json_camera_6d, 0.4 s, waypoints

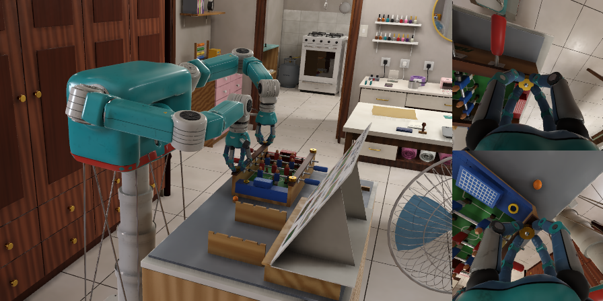R 36 54 1566, -3 95 32, -87 -18 45, 25, tips 0 -19 123, 19 0 123, 0 19 124, -19 0 124. L 153 -37 1841, -4 94 35, -61 -30 73, 17, tips 0 12 121, 15 0 122, 0 -18 123, -15 0 123. Base. Camera 675, 4 -94 -33
{"right": {"position": [0.036, 0.054, 1.566], "rotation": [-0.486, 0.267, -0.832, -0.873, -0.179, 0.453], "gripper": 0.025, "thumb": [0.000, -0.019, 0.123], "index": [0.019, 0.000, 0.123], "middle": [0.000, 0.019, 0.124], "ring": [-0.019, 0.000, 0.124]}, "left": {"position": [0.153, -0.037, 1.841], "rotation": [-0.789, 0.181, -0.587, -0.613, -0.297, 0.732], "gripper": 0.017, "thumb": [0.000, 0.012, 0.121], "index": [0.015, 0.000, 0.122], "middle": [0.000, -0.018, 0.123], "ring": [-0.015, 0.000, 0.123]}, "base": [0.000, 0.000, 0.000]}

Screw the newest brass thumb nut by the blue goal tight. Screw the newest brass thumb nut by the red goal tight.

{"right": {"position": [0.036, 0.054, 1.566], "rotation": [-0.488, 0.267, -0.831, -0.872, -0.181, 0.454], "gripper": 0.005, "thumb": [0.000, -0.007, 0.119], "index": [0.003, 0.000, 0.116], "middle": [0.000, 0.002, 0.116], "ring": [-0.002, 0.000, 0.116]}, "left": {"position": [0.154, -0.036, 1.838], "rotation": [-0.796, 0.177, -0.579, -0.604, -0.297, 0.740], "gripper": 0.002, "thumb": [0.000, -0.007, 0.109], "index": [-0.020, -0.004, 0.094], "middle": [0.000, 0.021, 0.092], "ring": [0.020, -0.004, 0.094]}, "base": [0.000, 0.000, 0.000]}
